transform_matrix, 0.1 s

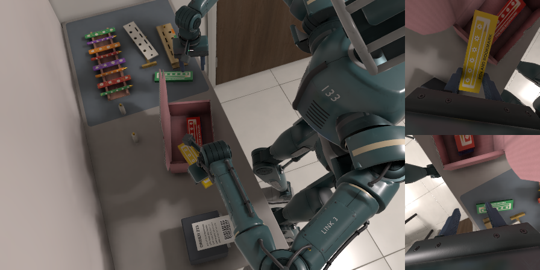R 421 -290 140, -1 0 -100, 100 0 -1, 57. L 410 98 118, 11 -21 -97, -88 -47 0, 46. Base. Camera 427 488 1023, -2 -50 -87, -100 8 -3
right matrix: -0.001 1.000 -0.011 0.421 1.000 0.001 -0.003 -0.290 -0.003 -0.011 -1.000 0.140; gripper: 0.057
left matrix: 0.452 -0.885 0.114 0.410 -0.859 -0.466 -0.212 0.098 0.240 -0.002 -0.971 0.118; gripper: 0.046
base: 0.000 0.000 0.000

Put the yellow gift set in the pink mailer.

right matrix: -0.002 1.000 -0.009 0.421 1.000 0.002 -0.003 -0.290 -0.003 -0.009 -1.000 0.140
left matrix: 0.304 -0.950 0.077 0.419 -0.922 -0.313 -0.228 0.053 0.240 -0.002 -0.971 0.118; gripper: 0.044
